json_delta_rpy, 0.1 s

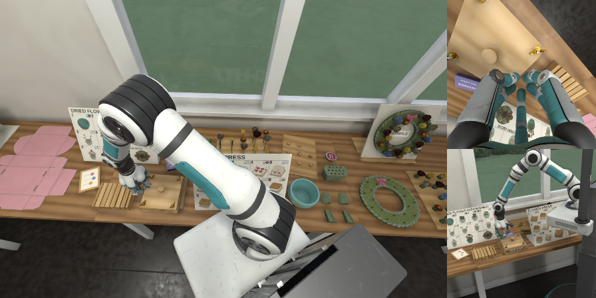R 513 275 126, 0 0 -100, 74 67 0, 21, tips 0 -19 147, 17 -6 147, 10 14 147, -11 15 147, -17 -6 147. Base. Camera 5 151 942, 49 -30 -82, -52 -86 0

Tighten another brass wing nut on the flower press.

{"arm": {"position": {"x": 6.6, "y": -3.5, "z": 0.1}, "rotation": {"roll": 0.2, "pitch": 0.3, "yaw": 10.4}}}
